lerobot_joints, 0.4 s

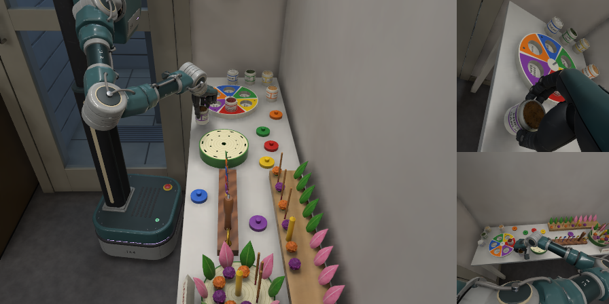R joints 37 63 -65 126 73 -50 -24, 356 -95 79, 0 0 -100, 22 97 0, 42, tips 15 16 124, 24 73 125, 6 74 125, -10 42 57, -22 41 52. Torso joints 748. Base. Camera 560 -1229 841, -7 76 -64, 99 10 2
{"j1.pos": 37.3, "j2.pos": 63.2, "j3.pos": -65.1, "j4.pos": 125.8, "j5.pos": 72.5, "j6.pos": -49.5, "j7.pos": -23.6, "grip.pos": 44, "thumb_x.pos": 15.2, "thumb_y.pos": 16.4, "thumb_z.pos": 124.3, "index_x.pos": 24.0, "index_y.pos": 73.3, "index_z.pos": 125.4, "middle_x.pos": 6.4, "middle_y.pos": 74.1, "middle_z.pos": 125.2, "ring_x.pos": -9.7, "ring_y.pos": 41.7, "ring_z.pos": 56.6, "little_x.pos": -21.7, "little_y.pos": 41.2, "little_z.pos": 52.0, "t1.pos": 748.2, "forward.pos": 0.0, "left.pos": 0.0, "turn_left.pos": 0.0}

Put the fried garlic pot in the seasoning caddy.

{"j1.pos": 41.3, "j2.pos": 47.7, "j3.pos": -66.4, "j4.pos": 123.3, "j5.pos": 62.7, "j6.pos": -58.1, "j7.pos": -11.2, "grip.pos": 29, "thumb_x.pos": 16.5, "thumb_y.pos": 34.4, "thumb_z.pos": 121.0, "index_x.pos": 22.8, "index_y.pos": 63.6, "index_z.pos": 123.6, "middle_x.pos": 6.2, "middle_y.pos": 66.1, "middle_z.pos": 122.7, "ring_x.pos": -10.7, "ring_y.pos": 42.7, "ring_z.pos": 55.9, "little_x.pos": -21.5, "little_y.pos": 41.7, "little_z.pos": 51.7, "t1.pos": 748.2, "forward.pos": 0.0, "left.pos": 0.0, "turn_left.pos": 0.0}
